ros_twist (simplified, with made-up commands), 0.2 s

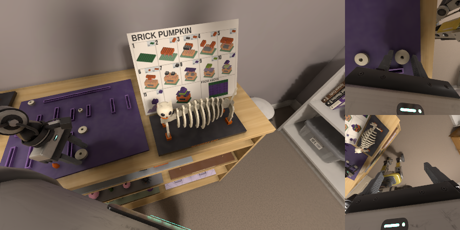R 316 -250 553, 0 0 -100, 0 -100 0, 110. L 216 375 24, 10 -33 -94, -95 -32 0, 49. Base. Head 17 53. Camera 111 21 507, 58 17 -80, 29 -96 0

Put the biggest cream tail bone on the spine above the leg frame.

right_twist: {linear: {x: 0.000, y: 0.000, z: 0.000}, angular: {x: 0.00, y: 0.00, z: 0.00}}
right_gripper: {position: 0.110}
left_twist: {linear: {x: 0.000, y: 0.000, z: 0.003}, angular: {x: 0.01, y: -0.04, z: 0.00}}
left_gripper: {position: 0.009}
cmd_vel: {linear: {x: 0.000, y: 0.000}, angular: {z: 0.00}}
head: {pan: 0.00, tilt: 0.00}
